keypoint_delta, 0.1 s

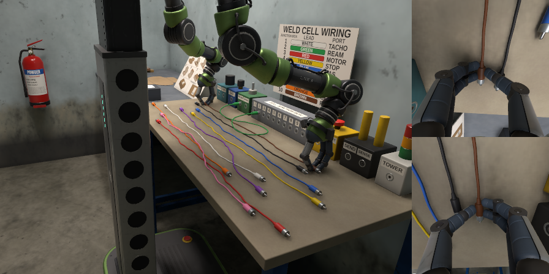R 341 421 847, 0 100 0, 90 0 43, 8, tips 0 -15 144, 12 11 145, -12 10 145. L 7 420 1565, -1 100 -1, -90 -1 -43, 7, tips 0 14 144, 12 -10 146, -12 -10 146. Base. Camera 436, 1 37 93, 100 -2 0

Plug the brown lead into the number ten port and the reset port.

R499502501510501504496501497t500528485i500480490m500480490 L500502499509501504496501498t500471484i500522489m500521489 B500500500
